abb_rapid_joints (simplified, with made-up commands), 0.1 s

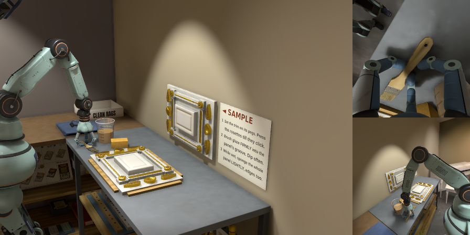R joints -18 40 118 -4 19 11, 398 134 0, -1 0 -100, 98 19 -1, 26, tips 0 -20 134, 18 11 133, -18 11 133. Torso joints 316. Base. Camera -118 -1899 755, 46 84 -27, 88 -48 1
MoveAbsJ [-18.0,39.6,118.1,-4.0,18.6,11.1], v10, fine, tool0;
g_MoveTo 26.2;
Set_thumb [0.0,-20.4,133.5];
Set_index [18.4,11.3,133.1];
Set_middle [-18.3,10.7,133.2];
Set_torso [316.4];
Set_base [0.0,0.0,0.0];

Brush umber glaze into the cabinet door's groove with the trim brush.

MoveAbsJ [-18.0,39.7,118.1,-4.0,18.5,11.0], v10, fine, tool0;
g_MoveTo 27.0;
Set_thumb [0.0,-22.4,130.5];
Set_index [17.4,10.3,130.1];
Set_middle [-17.3,9.7,130.2];
Set_base [0.2,0.1,0.0];
